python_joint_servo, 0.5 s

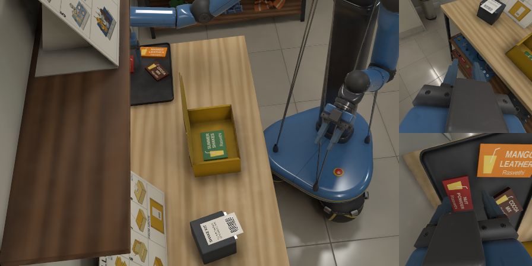R joints 46 48 53 0 -100 91, 508 -653 39, 0 0 -100, -69 73 0, 75. L joints 5 -11 142 3 -77 -4, 492 238 146, 81 2 -59, 1 -100 -2, 35. Torso joints 647. Base. Camera 1500 701 1580, -44 -44 -78, -64 77 -8
right.servo_j([0.796, 0.830, 0.918, -0.001, -1.748, 1.589])
right.gripper.move(0.075)
left.servo_j([0.081, -0.192, 2.475, 0.048, -1.339, -0.064])
left.gripper.move(0.035)
torso.move(0.647)
base.move(0.000, 0.000, 0.000)

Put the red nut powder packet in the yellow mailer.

right.servo_j([0.796, 0.883, 0.838, -0.001, -1.722, 1.589])
